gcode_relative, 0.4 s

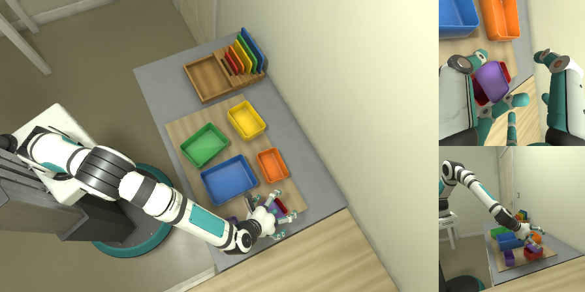R 461 -621 135, 73 -14 -67, 2 -97 23, 135, tips 0 -76 147, 68 -22 147, 42 58 147, -46 63 147, 17 6 113. Base. Camera 227 -546 1104, 26 23 -94, 71 -71 2

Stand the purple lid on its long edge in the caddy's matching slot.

G91 G1 X0.0 Y0.0 Z-2.1 A0.0 B0.0 C0.0 S134.5
